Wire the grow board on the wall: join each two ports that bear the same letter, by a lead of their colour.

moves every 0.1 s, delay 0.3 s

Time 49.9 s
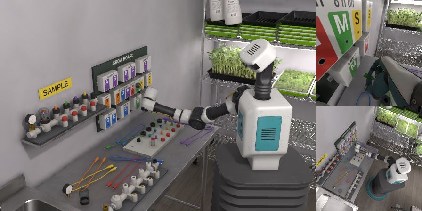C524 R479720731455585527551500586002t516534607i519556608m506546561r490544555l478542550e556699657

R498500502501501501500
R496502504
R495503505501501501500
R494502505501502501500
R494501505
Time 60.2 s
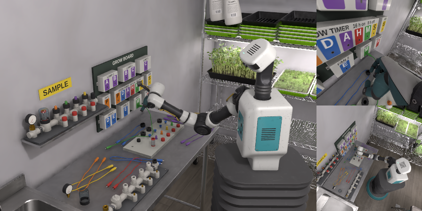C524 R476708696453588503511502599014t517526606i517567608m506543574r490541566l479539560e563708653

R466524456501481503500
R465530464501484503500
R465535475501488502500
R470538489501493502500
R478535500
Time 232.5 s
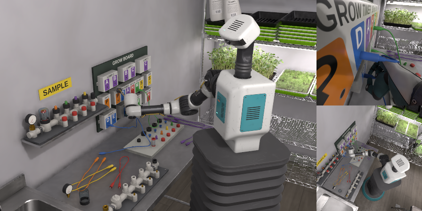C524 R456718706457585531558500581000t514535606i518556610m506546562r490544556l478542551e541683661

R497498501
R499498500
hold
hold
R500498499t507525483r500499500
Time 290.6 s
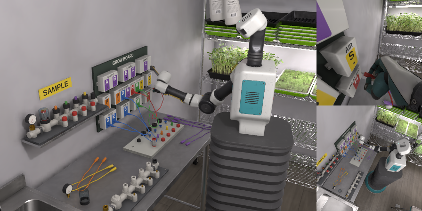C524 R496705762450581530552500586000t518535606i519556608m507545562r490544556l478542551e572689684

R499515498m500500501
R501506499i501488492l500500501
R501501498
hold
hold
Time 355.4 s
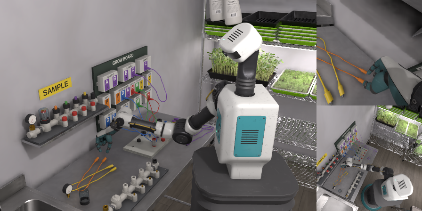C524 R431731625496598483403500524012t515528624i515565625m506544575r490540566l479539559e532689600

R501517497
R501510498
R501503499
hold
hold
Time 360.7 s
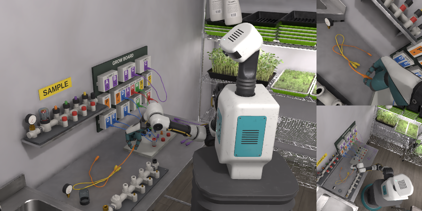C524 R472714607500600499405500533000t518536624i518557625m506545562r490543556l478542551e568697606

hold
hold
hold
R499496500499503501500
R499494502497507501500
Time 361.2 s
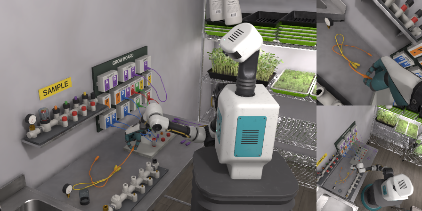C524 R471714606500600500405500533000t518536624i518557625m506545562r490543556l478542551e567698605

R498490505495512502500
R498486508494517504500
R497482511492522506500
R497479513491525507500
R496478514491526509500t502521492
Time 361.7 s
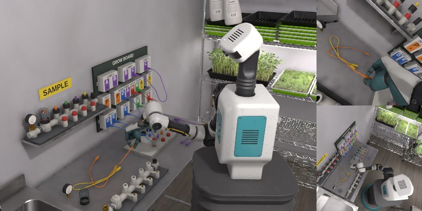C524 R470712608497600495410500544000t518536624i518557625m506545562r490543556l478542551e567697606

R496478513492527510500
R497478513492526511500
R497477513493526513500
R498477513494525514500
R498477513495525515500
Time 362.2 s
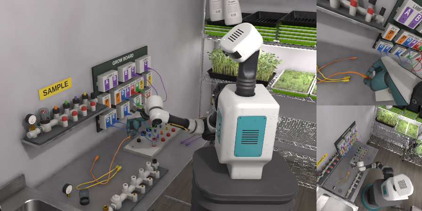C524 R468702615477596485439498579000t518536624i518557625m506545562r490543556l478542551e566692613

R500476513496524517500
R500475512497524518500
R501474513498523519500
R501472514499522519500
R502470515500522519500
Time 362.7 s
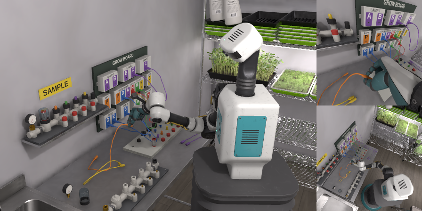C524 R466689623447584493480496598000t518536624i518557625m506545562r490543556l478542551e565691615

R502469515501522519500
R503467515503523519500
R504467513505523517500
R505470508505521515500
R506474504504518512500
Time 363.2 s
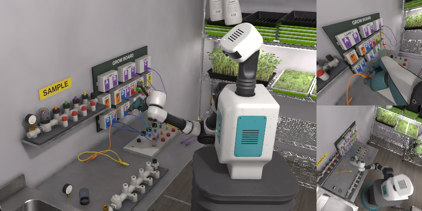C524 R466674633423561519522497598000t518536624i518557625m506545562r490543556l478542551e560695609

R505481502503513509500
R504487500502509506500
hold
R501497499
hold
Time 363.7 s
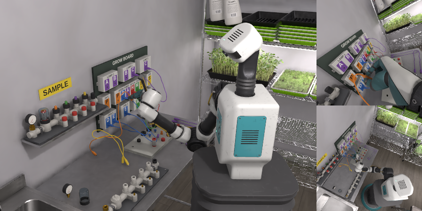C524 R469660638422542547551499586000t518536624i518557625m506545562r490543556l478542551e548699597

hold
hold
hold
R501498498
R501497499
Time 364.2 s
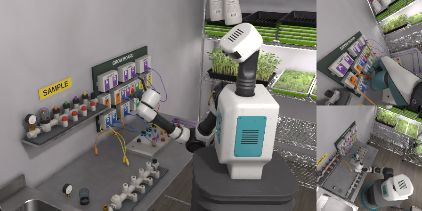C524 R469660638423541549553500585000t518536624i518557625m506545562r490543556l478542551e546699596

Rt501521491i502479490
hold
hold
hold
hold
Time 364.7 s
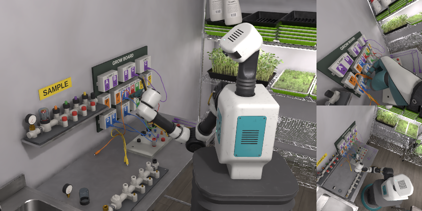C524 R469659638423541549553500585000t517536624i517557625m506545562r490543556l478542551e546699597

hold
hold
R500496498500501501500
R499492497
R498487496501501502500
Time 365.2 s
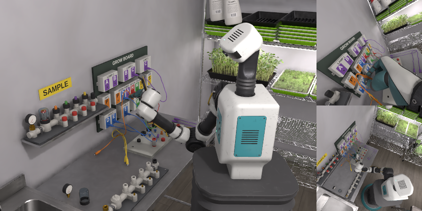C524 R469659638423541548553500585000t516536624i516557625m506545562r490543556l478542551e546699597

R497481495502501502500
R497476495503501503500
R497472494503501504500
R498471494503501504500
R498470493503502504500
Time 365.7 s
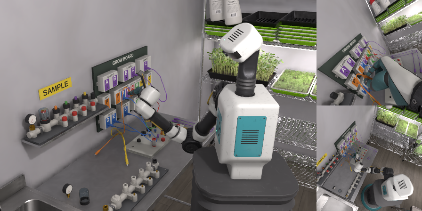C524 R468654637422538550554500584000t516536624i516557625m506545562r490543556l478542551e542698594

R498470493502502503500
R498470493502501503500
R498470493502501503500
R498470492502501503500
R498470492501501503500
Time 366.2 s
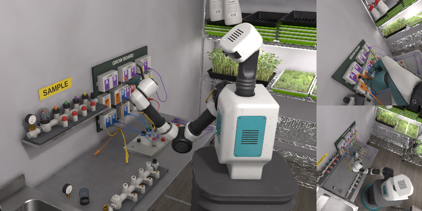C524 R467639634422531554557500582000t516536624i516557625m506545562r490543556l478542551e530694589

R498470492501501502500
R498470492
R497470492501500501500
R498470492
R499470491501500501500
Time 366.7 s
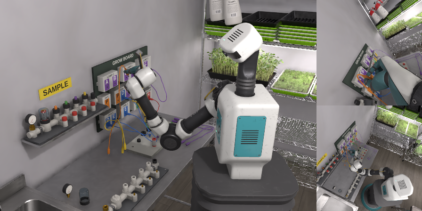C524 R465624631422527556558500581000t516536624i516557625m506545562r490543556l478542551e517687583

R500470491501500501500
R501470491
R502473491501500501500
R502478492
R502484495501499501500t502521492
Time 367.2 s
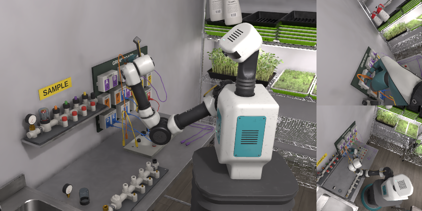C524 R464609627421525556558500581000t516536624i516557625m506545562r490543556l478542551e505676576

R502489497
hold
R501497498
hold
hold
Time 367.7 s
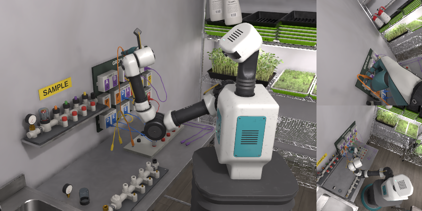C524 R464601625421524556558500582000t516536624i516557625m506545562r490543556l478542551e500668572

hold
hold
R502498498
R503498498
hold
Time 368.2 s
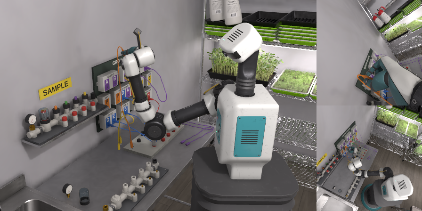C524 R464601625421524556558500582000t515536624i516556625m506545562r490543556l478542551e500668572

hold
hold
hold
hold
hold
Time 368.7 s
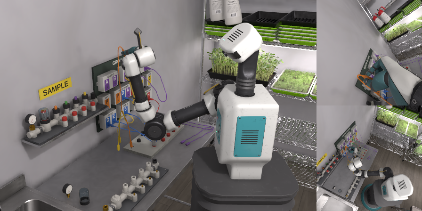C524 R464601625421524556558500582000t515536624i516556625m506545562r490543556l478542551e500668572

hold
hold
hold
hold
hold
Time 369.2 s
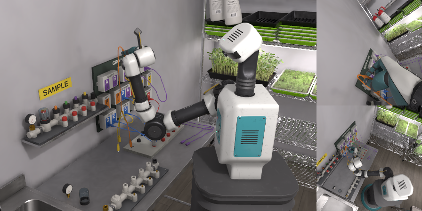C524 R464601625421524556558500582000t515536624i516556625m506545562r490543556l478542551e500668572

hold
hold
hold
hold
hold
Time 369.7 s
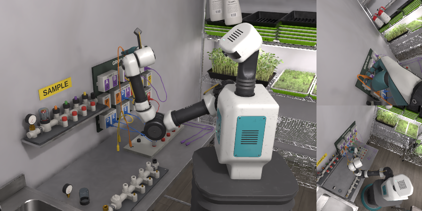C524 R464601625421524556558500582000t515536624i516556625m506545562r490543556l478542551e500668572

hold
hold
hold
hold
hold
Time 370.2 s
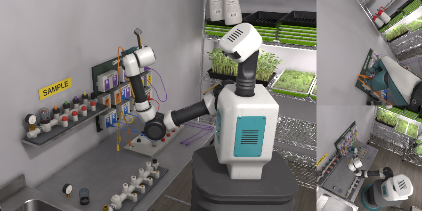C524 R464601625421524556558500582000t515536624i516556625m506545562r490543556l478542551e500668572

hold
hold
hold
hold
hold
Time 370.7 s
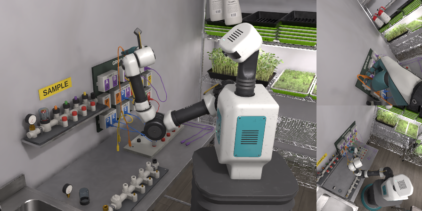C524 R464601625421524556558500582000t515536624i516556625m506545562r490543556l478542551e500668572

hold
R500498496
R499499493
R497499487
R494499482
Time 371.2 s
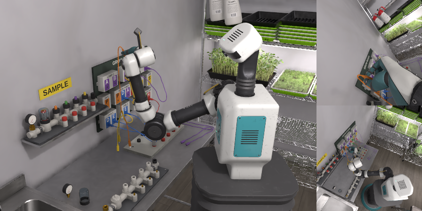C524 R464601625421524556558500582000t515536624i516556625m506545562r490543556l478542551e500668572

R491498475
R489499470
R488500467
R487500467
R487499467
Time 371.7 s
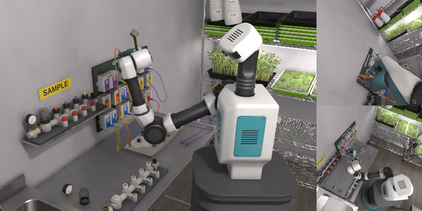C524 R460601616421524556558500582000t515536624i516556625m506545562r490543556l478542551e499668563

R488499469
R490499473
R492499479
R495499486
R498502491
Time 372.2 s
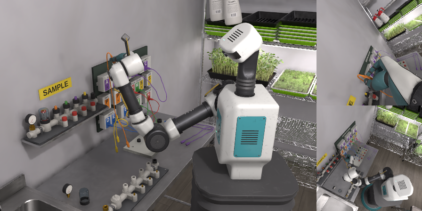C524 R453602600421524556558500582000t515536624i516556625m506545562r490543556l478542551e500666544

R500518495
R501529497
R501504499
R502467499
R502446499
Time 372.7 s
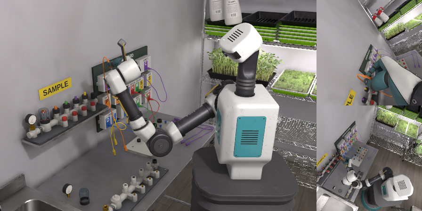C524 R451607595421524556558500582000t515536624i516556625m506545562r490543556l478542551e503668538

R501451498
R501488498
R502527498
R502551499
R502546499
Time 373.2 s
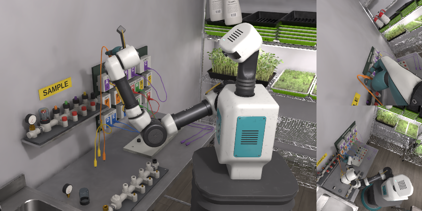C524 R451592595421524556558500582000t515536624i516556625m506545562r490543556l478542551e497658540

R501509499
R501468498
R502446498
R502451498
R502488499
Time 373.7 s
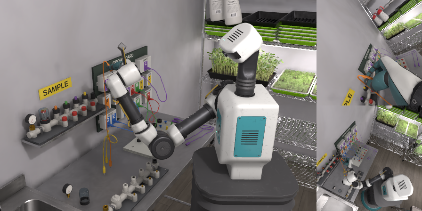C524 R451606595421524556558500582000t515536624i516556625m506545562r490543556l478542551e504670538

R501527499
R501551499
R502546498
R502509498t505521492
R501468498
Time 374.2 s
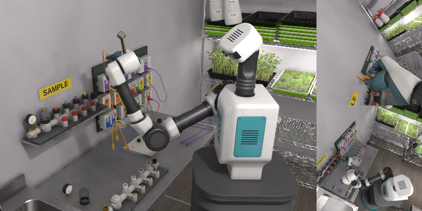C524 R451601595421524556557500582000t515536624i516556625m506545562r490543556l478542551e499662539

R501446499
R501451499
R502488499
R502528498
R502550498
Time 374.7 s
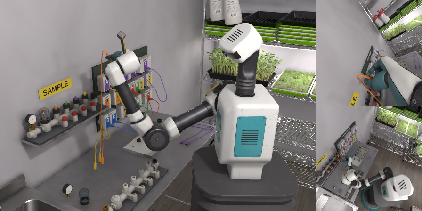C524 R451595595421524556558500582000t516535624i516556625m506545562r490543556l478542551e499662539

R502546498
R501509499
R501470499
R502456499
R502465498
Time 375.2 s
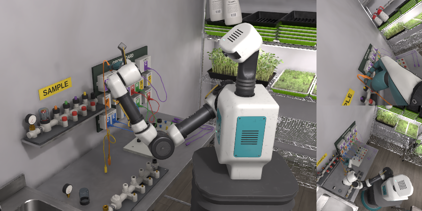C524 R451610595421524556557500582000t516535624i516556625m506545562r490543556l478542551e505670537

R502479498
hold
hold
hold
hold
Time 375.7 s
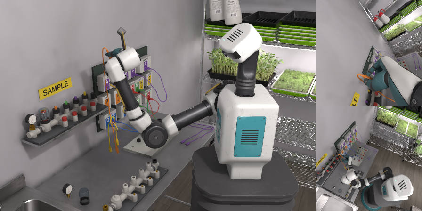C524 R451595595421524556558500582000t516535624i516556625m506545562r490543556l478542551e498659539

hold
hold
hold
hold
hold
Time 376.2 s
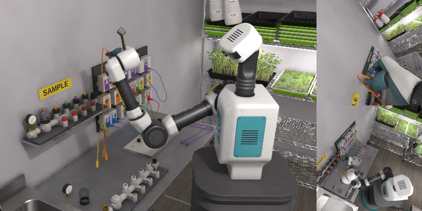C524 R451595595421524556558500582000t516535624i516556625m506545562r490543556l478542551e498659539

hold
hold
Rt503522492i504480491
hold
hold
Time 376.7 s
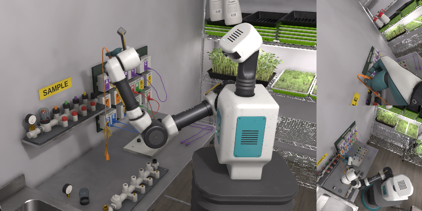C524 R451595595421524556558500582000t516535624i516556625m506545562r490543556l478542551e498659539

hold
hold
hold
hold
hold
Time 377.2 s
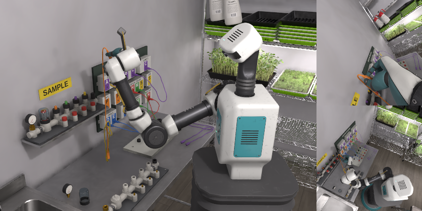C524 R451595595421524556558500582000t516536624i516556625m506545562r490543556l478542551e498659539

hold
hold
hold
hold
hold
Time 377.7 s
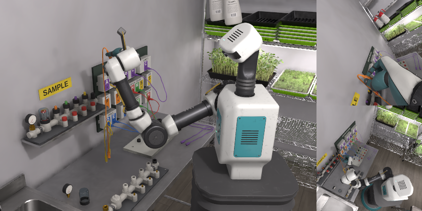C524 R451595595421524556558500582000t516536624i516556625m506545562r490543556l478542551e498659539

hold
hold
hold
hold
hold
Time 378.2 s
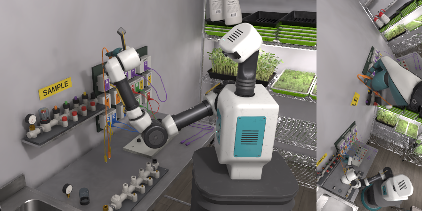C524 R451595595421524556558500582000t516536624i516556625m506545562r490543556l478542551e498659539

hold
hold
hold
hold
hold
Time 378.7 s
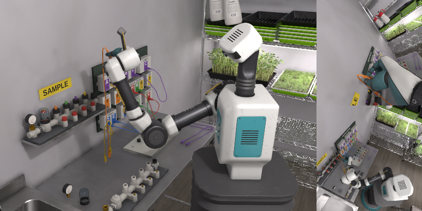C524 R451595595421524556558500582000t516536624i516556625m506545562r490543556l478542551e498659539

hold
hold
hold
hold
hold
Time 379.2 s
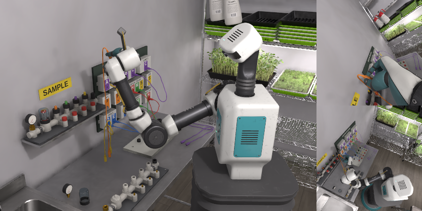C524 R451595595421524556558500582000t516536624i516556625m506545562r490543556l478542551e498659539

hold
R500501498499500500500
R498504496499499499500
R496510494498499497500
R495515492498498495500
R494521490497497494500
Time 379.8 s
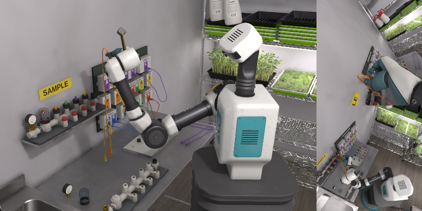C524 R451595595421525556557500582000t516536624i516556625m506545562r490543556l478542551e498659539

R494525490495497494500
R495529494495497494500
R496531498495496493500
R500531504496496493500
R502530508496496494500
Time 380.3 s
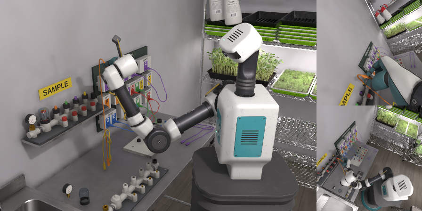C524 R447607591421535550554500584000t516536624i516556625m506545562r490543556l478542551e500663537

R504529511497496495500
R506529513497495495500
R506528515497495496500
R506528517498495496500
R506527518498496497500
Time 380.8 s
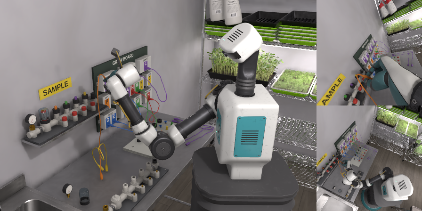C524 R447624595422547542547500588000t516536624i516556625m506545562r490543556l478542551e505672539

R506526518498495497500
R507526518498495497500
R508526519498494497500t502522491
R508525519499493497500
R508525520499493496500
